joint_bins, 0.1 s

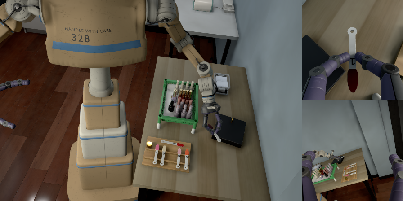R joints 34 49 -3 87 -78 38 154, 427 -247 478, 23 97 -7, 87 -24 -43, 126, tips 0 -74 146, 0 74 147. L joints -33 25 29 97 -30 -26 127, 276 534 87, 62 15 -77, 23 -97 0, 6, tips 0 12 145, 0 -11 146. Torso joints 634. Base. Camera 1113 33 1123, -71 15 -69, 14 99 7

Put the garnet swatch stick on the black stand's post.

128 128 128 128 128 128 128 255 128 128 128 128 128 128 121 126 137 127 129 132 131 0 128 128 128 128 128 128 128 128 128 128
